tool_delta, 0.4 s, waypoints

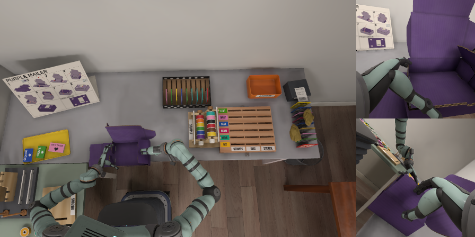R -176 1301 168, -43 90 0, -90 -43 1, 55, tips 13 5 105, 17 72 105, 4 74 105. L -369 1349 154, 72 67 21, 28 0 -96, 81, tips 21 30 90, 20 -106 93, 3 -111 92. Base. Camera 2206, -1 96 27, 100 1 0

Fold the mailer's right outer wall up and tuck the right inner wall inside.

R500500503502500500502t500500500i501505500m499500501 L496499504501500501500t492497502i497500500m501503502 B500500500
